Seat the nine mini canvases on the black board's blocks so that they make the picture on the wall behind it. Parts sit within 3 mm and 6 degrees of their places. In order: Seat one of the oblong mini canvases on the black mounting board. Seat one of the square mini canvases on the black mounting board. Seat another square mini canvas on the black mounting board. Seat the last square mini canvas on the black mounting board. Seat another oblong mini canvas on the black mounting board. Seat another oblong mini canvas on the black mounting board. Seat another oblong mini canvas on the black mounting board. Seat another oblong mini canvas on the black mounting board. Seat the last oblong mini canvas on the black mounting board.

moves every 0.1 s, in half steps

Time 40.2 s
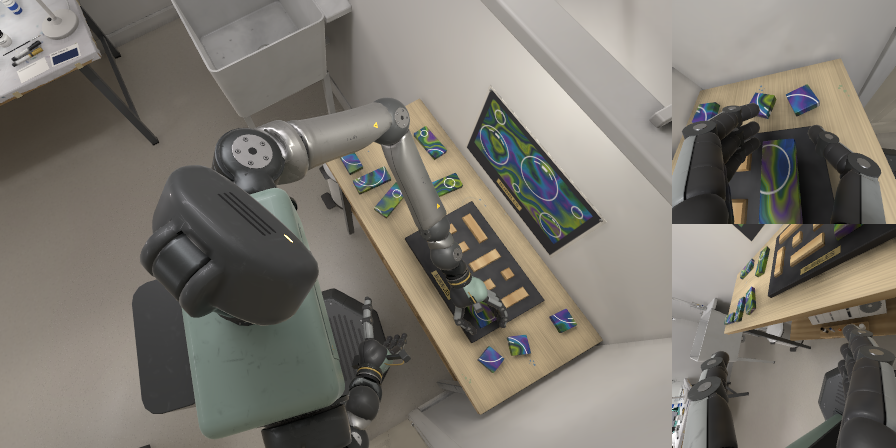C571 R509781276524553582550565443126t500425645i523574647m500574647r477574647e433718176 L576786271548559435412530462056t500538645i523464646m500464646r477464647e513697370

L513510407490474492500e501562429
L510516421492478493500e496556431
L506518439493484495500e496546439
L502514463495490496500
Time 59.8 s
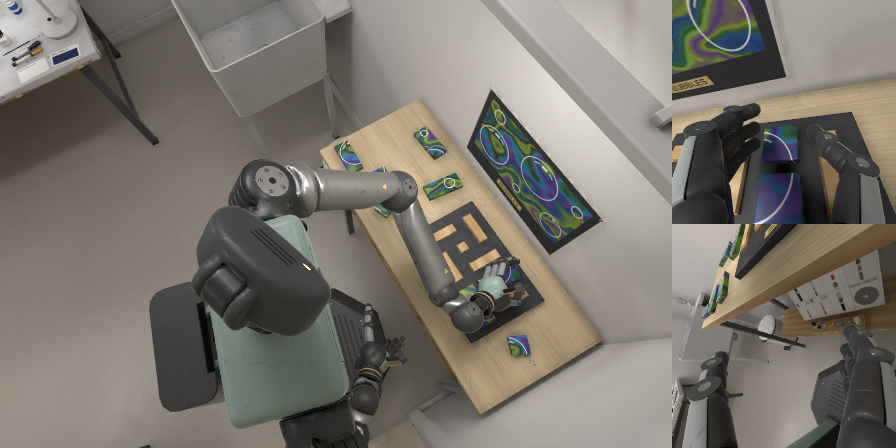C571 R509807276524553582550566443126t500425645i523574647m500574647r477574647e433744176 L600789304572549550540530413054t500537645i523465646m500465646r477465647e519731347

L500476415500528500500r500499500
L500486407500530500500
L498494402500532500500
L499504406500532500500
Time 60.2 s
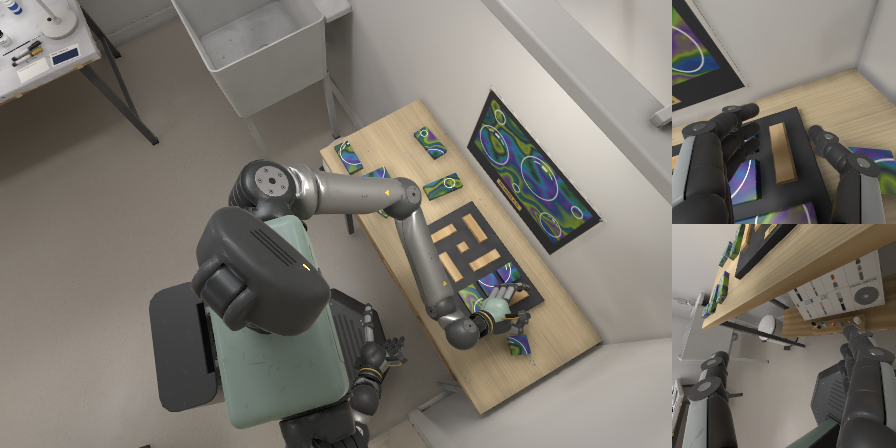C571 R509807276524552582550566443126t500425645i523574647m500574647r477574647e433744176 L601786284581549533520530407055t500538645i523464646m500464646r477464647e521731341

L499512406499532502500
L498516415499528502500
L499516430498524499500
L499514449498518499500
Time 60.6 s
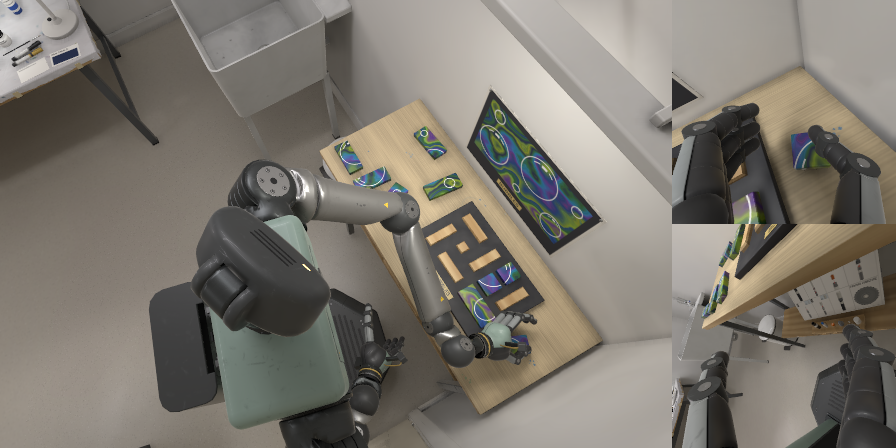C571 R509807276524552582550566443126t500425645i523574647m500574647r477574647e433744176 L601789265585549516500531405055t500538645i523464646m500464646r477464647e519735334

L498508470500512500500
L497504484500506500500
L498502493
L497500497500502500500
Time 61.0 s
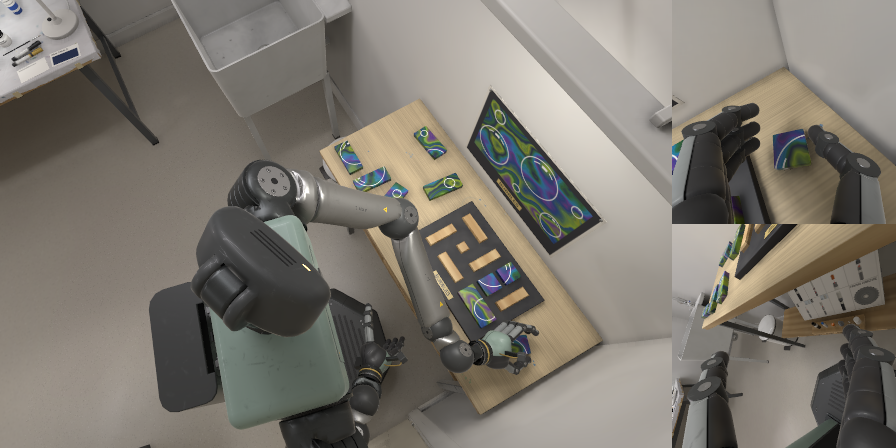C571 R509807276524553582550566443126t500425645i523574647m500574647r477574647e433744176 L601791260586550511495531405055t500538645i523464646m500464646r477464647e519736331

hold
hold
hold
L497512501497502501500
L496528501t500498500i500501500m500501500r500502500
